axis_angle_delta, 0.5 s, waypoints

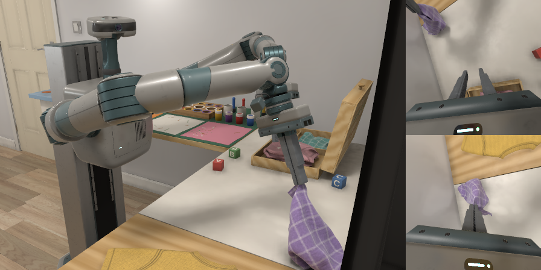R 780 -137 170, 39 -12 -91, -87 28 -41, 2. L 639 134 161, 26 -26 -93, -94 13 -30, 34. Base. Camera 980 -897 549, -49 80 -33, 85 52 -1

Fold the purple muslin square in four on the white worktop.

right position: -4.1 0.4 7.0; rotation: -0.08 -0.36 0.93 9.2; gripper: 0.1
left position: 0.0 0.0 0.0
